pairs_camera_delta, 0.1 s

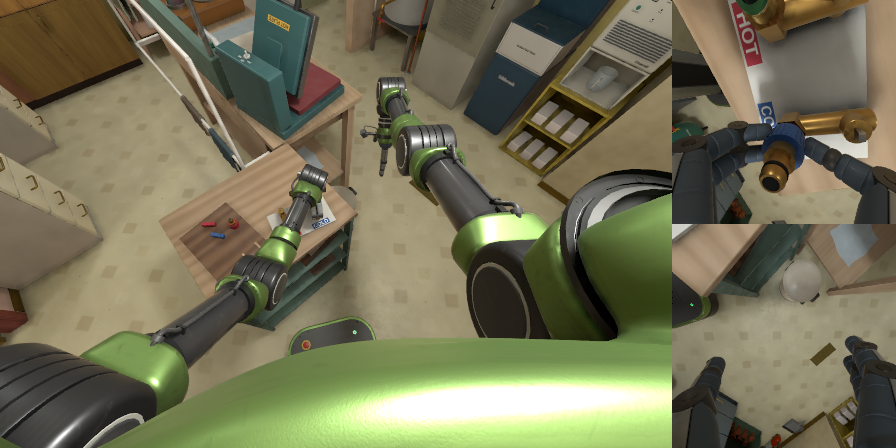R 164 -256 960, -1 35 94, -3 -94 34, 126, tips 0 -75 146, 12 74 147, -12 74 147. L -74 -48 984, 2 62 78, -17 -77 61, 27, tips 0 25 128, 12 -19 130, -12 -19 130. Base. Camera 919, 0 -43 -90

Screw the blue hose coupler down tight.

R: position x=+0 y=+0 z=-1 rotation rx=+0.0 ry=+0.0 rz=+0.0 | L: position x=-1 y=-2 z=+0 rotation rx=+0.9 ry=+7.4 rz=+14.2 grip=-15 thumb thumb_x=+0 thumb_y=-10 thumb_z=-4 index index_x=+0 index_y=+8 index_z=-4 middle middle_x=+0 middle_y=+7 middle_z=-4 | base forward=+0 left=+0 turn_left=+0.0
